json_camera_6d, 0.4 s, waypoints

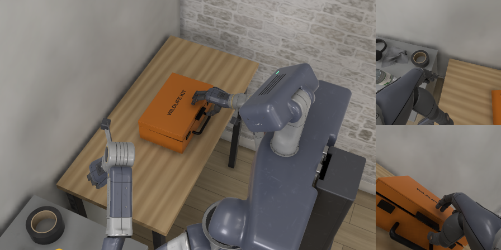R 56 -69 1872, -52 34 78, -74 -64 -21, 58, tips 15 11 124, 23 84 126, 6 84 125, -10 40 66, -22 39 60. L -226 128 1431, 27 12 96, 91 -36 -21, 96, tips 15 12 123, 21 -106 124, 4 -106 125, -13 -107 122, -28 -104 102. Base. Camera 2324, 1 -64 -77
{"right": {"position": [0.056, -0.069, 1.872], "rotation": [-0.426, 0.691, -0.584, -0.744, -0.635, -0.209], "gripper": 0.058, "thumb": [0.015, 0.011, 0.124], "index": [0.023, 0.084, 0.126], "middle": [0.006, 0.084, 0.125], "ring": [-0.010, 0.040, 0.066], "little": [-0.022, 0.039, 0.060]}, "left": {"position": [-0.226, 0.128, 1.431], "rotation": [-0.319, -0.925, 0.207, 0.909, -0.360, -0.210], "gripper": 0.096, "thumb": [0.015, 0.012, 0.123], "index": [0.021, -0.106, 0.124], "middle": [0.004, -0.106, 0.125], "ring": [-0.013, -0.107, 0.122], "little": [-0.028, -0.104, 0.102]}, "base": [0.000, 0.000, 0.000]}

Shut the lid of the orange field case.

{"right": {"position": [0.073, -0.057, 1.875], "rotation": [-0.426, 0.693, -0.581, -0.790, -0.598, -0.135], "gripper": 0.060, "thumb": [0.016, 0.010, 0.125], "index": [0.023, 0.084, 0.126], "middle": [0.006, 0.084, 0.125], "ring": [-0.010, 0.041, 0.066], "little": [-0.021, 0.039, 0.059]}, "left": {"position": [-0.226, 0.128, 1.430], "rotation": [-0.319, -0.925, 0.206, 0.909, -0.360, -0.209], "gripper": 0.096, "thumb": [0.015, 0.012, 0.123], "index": [0.021, -0.106, 0.124], "middle": [0.004, -0.106, 0.125], "ring": [-0.013, -0.107, 0.122], "little": [-0.028, -0.104, 0.102]}, "base": [0.000, 0.000, 0.000]}
